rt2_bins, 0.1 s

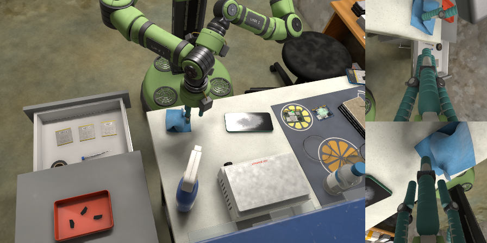R 568 -184 307, 0 1 -100, -18 -98 -1, 43. L 453 -152 345, 59 -58 -57, 40 -40 82, 2. Camera 1010 -369 1051, -48 17 -86, 25 97 5

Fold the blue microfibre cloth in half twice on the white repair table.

0 128 128 123 128 128 128 147 128 128 128 128 128 128 255
